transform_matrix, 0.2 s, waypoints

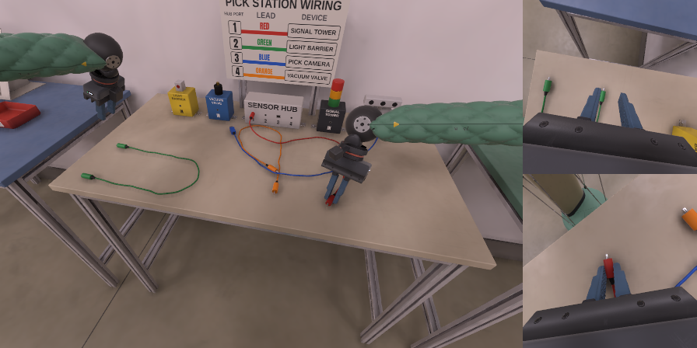R 567 -240 879, -32 30 -90, 66 75 1, 15. L 882 427 994, 16 40 -90, 94 -35 0, 32. Camera 145 -7 1381, 72 -6 -69, -9 -100 0
right matrix: -0.674 0.664 -0.325 0.567 0.594 0.748 0.296 -0.240 0.439 0.007 -0.898 0.879; gripper: 0.015
left matrix: 0.316 0.936 0.156 0.882 0.845 -0.352 0.404 0.427 0.433 0.004 -0.902 0.994; gripper: 0.032

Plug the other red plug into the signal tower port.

right matrix: -0.745 0.560 -0.362 0.570 0.501 0.828 0.252 -0.241 0.440 0.006 -0.898 0.900; gripper: 0.000
left matrix: 0.315 0.936 0.156 0.882 0.845 -0.351 0.404 0.427 0.433 0.005 -0.901 0.994
